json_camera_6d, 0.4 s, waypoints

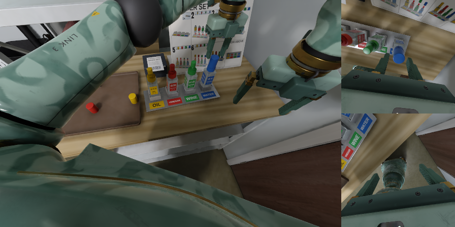R 244 -25 310, 0 51 86, 95 27 -16, 110. L 175 -234 443, 1 51 86, 97 -21 11, 47. Base. Head 18 60. Camera 457, 0 -50 -87
{"right": {"position": [0.244, -0.025, 0.310], "rotation": [0.308, -0.818, 0.485, 0.951, 0.265, -0.157], "gripper": 0.110}, "left": {"position": [0.175, -0.234, 0.443], "rotation": [-0.234, -0.835, 0.497, 0.972, -0.207, 0.110], "gripper": 0.047}, "base": [0.000, 0.000, 0.000], "head": [0.314, 1.046]}

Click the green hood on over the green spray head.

{"right": {"position": [0.243, -0.025, 0.310], "rotation": [0.308, -0.823, 0.477, 0.951, 0.267, -0.155], "gripper": 0.110}, "left": {"position": [0.125, -0.237, 0.407], "rotation": [-0.234, -0.840, 0.490, 0.972, -0.207, 0.109], "gripper": 0.047}, "base": [0.000, 0.000, -0.001], "head": [0.313, 1.046]}
